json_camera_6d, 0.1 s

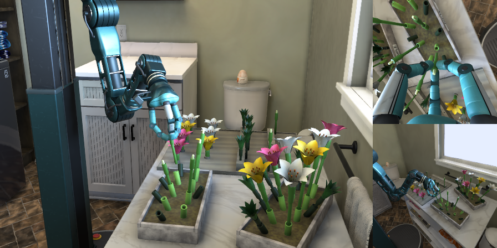R -47 35 1195, 22 97 -2, -24 7 97, 7, tips 0 -12 151, 11 6 150, -10 6 150. Base. Camera 585, 0 -95 -32
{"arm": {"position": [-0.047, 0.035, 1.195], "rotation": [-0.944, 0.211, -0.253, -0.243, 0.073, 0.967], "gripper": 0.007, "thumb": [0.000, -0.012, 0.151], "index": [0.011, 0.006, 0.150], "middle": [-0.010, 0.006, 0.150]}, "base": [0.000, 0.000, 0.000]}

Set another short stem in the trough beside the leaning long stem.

{"arm": {"position": [-0.049, 0.052, 1.192], "rotation": [-0.947, 0.202, -0.251, -0.235, 0.098, 0.967], "gripper": 0.000, "thumb": [0.000, -0.003, 0.146], "index": [-0.001, -0.001, 0.143], "middle": [0.002, -0.001, 0.143]}, "base": [0.000, 0.000, 0.000]}
